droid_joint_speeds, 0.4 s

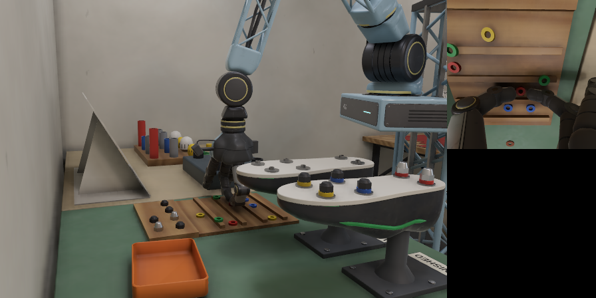R joints -37 42 -11 122 24 18 77, 527 252 17, 0 -1 -100, 34 -94 0, 18, tips 0 -22 158, 30 125 157, 0 20 160, -30 124 157. Torso joints 541. Camera 526 1162 316, 2 -98 -18, -100 -3 1

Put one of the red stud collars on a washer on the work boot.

[0.01, 0.01, 0.01, -0.01, 0.00, -0.01, 0.00, 0.90, 0.000, 0.005, 0.000, 0.000, 0.000, 0.000, 0.000, -0.006, 0.000, 0.000, 0.000, 0.000, 0.000]
